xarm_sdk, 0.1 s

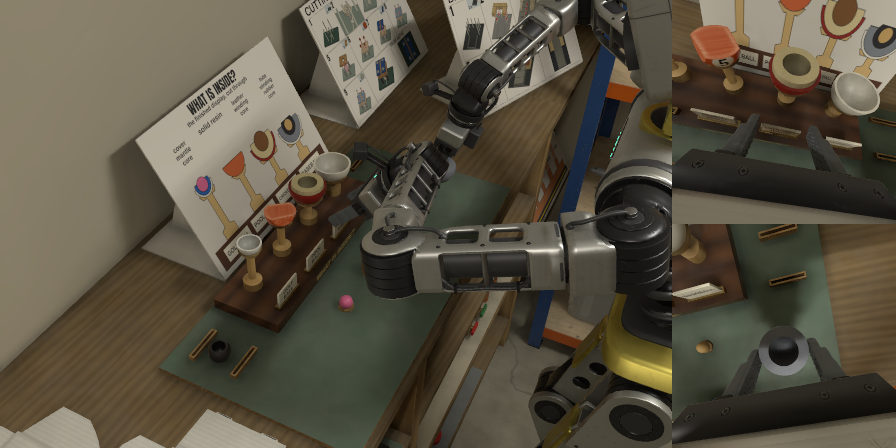R 431 -176 92, 26 0 -97, 0 -100 0, 64. L 538 35 93, 70 0 -71, 0 -100 0, 66. Base. Camera 54 1018 992, 35 -68 -65, -89 -46 0
right.set_servo_cartesian([431.2, -176.0, 91.9, 180.0, -15.1, -0.1])
right.set_gripper_position(495)
left.set_servo_cartesian([538.2, 35.0, 92.6, -179.7, -44.8, -0.2])
left.set_gripper_position(509)
base.move(0.0, 0.0, 0.0)

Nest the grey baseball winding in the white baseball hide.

right.set_servo_cartesian([461.9, -156.9, 127.9, 179.9, -15.1, -0.1])
right.set_gripper_position(464)
left.set_servo_cartesian([499.7, 26.1, 105.3, -180.1, -39.8, 0.1])
left.set_gripper_position(370)
